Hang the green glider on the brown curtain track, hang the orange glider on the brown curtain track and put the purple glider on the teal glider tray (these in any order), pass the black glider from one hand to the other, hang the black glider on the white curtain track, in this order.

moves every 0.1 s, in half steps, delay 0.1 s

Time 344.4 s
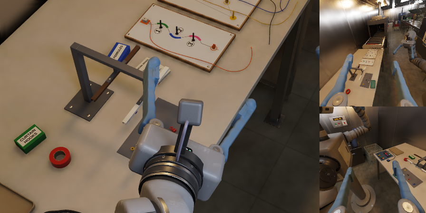C553 R574681403425537445439495579124e647736426 L506634363523524594590531470124e438682289

hold
R491502501499502496500
R475502504501506490500
R453504507500512481500
R429506510501518471500
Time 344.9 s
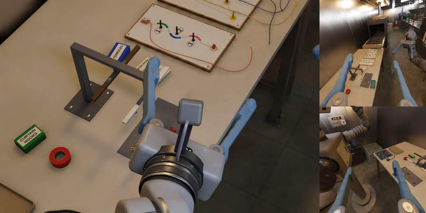C553 R571681403426541447441497580124e648732428 L506634363523524594590531470124e438682289

R413510515501522465500
R403514520503526461500
R404522527503528465500
R411532538503528472500e521386513
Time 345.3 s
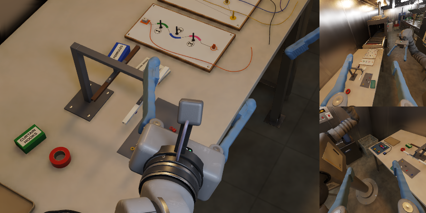C553 R554684407431559458453509588124e654710432 L506634363523525594590531470124e438681289

R419542547503526480480e480444521
R421554560502524488500
R423568573504524495460
R432582583503522503460
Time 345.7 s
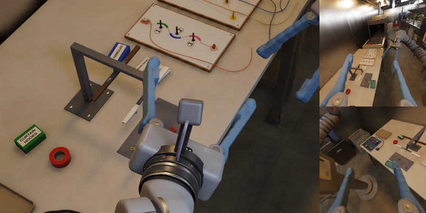C553 R542693417431565467466511593089e651704435 L506634363523524594590531470124e438681289

R445590589504520512460e519544481
R455594590504518520460e525572470
R464594589502518524466e523592463
R477574568502514520500e526562467
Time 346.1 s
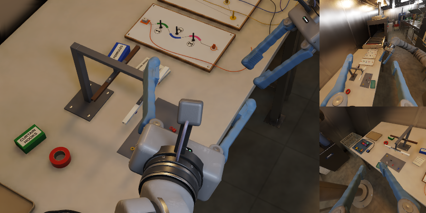C553 R535706429423559474473507596033e653714432 L506634363523524594590531470124e438682289

R490544543e535508476
Re541458486
R498504506e540432493
Re540418493
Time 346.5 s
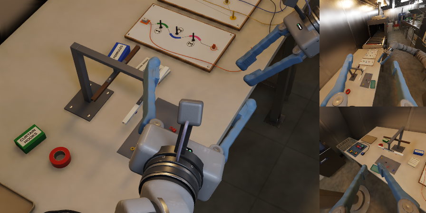C553 R534712434420555477476506597032e658714429 L506634363523524594590531470124e438682289

R500500500500502500500e539410490
Re531420489
Re527426490
Re515448492
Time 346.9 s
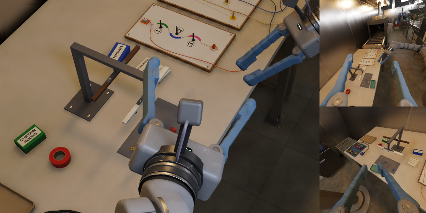C553 R534712434420555478477505597032e663700428 L506634363523524594590531470124e438682289

Re510466495
hold
Re505484497
R499504504499500502497
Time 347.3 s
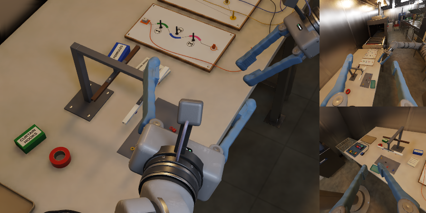C553 R534712434419555478477506597032e665695427 L506634363523524594590531470124e438682289

R494530525499504510500e509518492
R485562552499510521500
R479588575498518531500
R471600585499522535500
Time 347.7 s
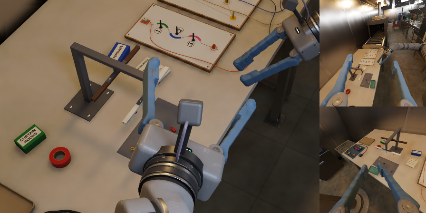C553 R531721442413545482482504598029e666700426 L506634363523524594590531470124e438682289

R465602585498526537500
R459604583497530535500
R446600573496536530500
R436590559497540527500
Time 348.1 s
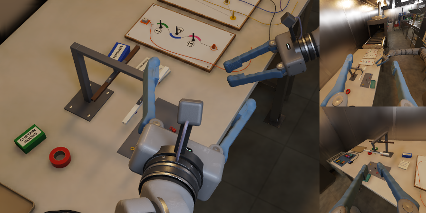C553 R526736454405529494495504600029e664715424 L506634363523524594590531470124e438681289

R439566537498534518500e465552509
R453540520501526511500
R466520507500518506500
R466514499499512502500
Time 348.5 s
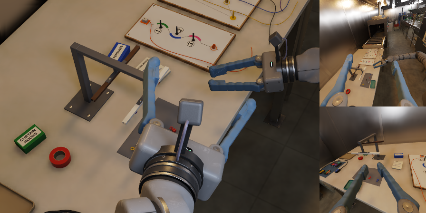C553 R517745459403521510511505599029e659721426 L506634363523524594590531470124e438681289

R472512501499512502500e475438538
R479510506499512502500e475430538
R485508508501512503500e475438532
R487514508499512502500e474454527
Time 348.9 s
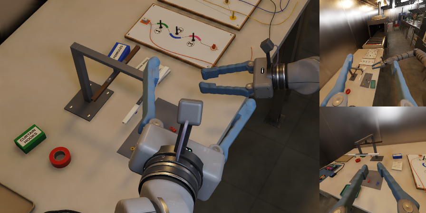C553 R513746459403519516517505598029e655712432 L506634363523524594590531470124e438681289

R477514507500516500500
R467516504501520496500
R456516500502524494500
R451520496501526492500
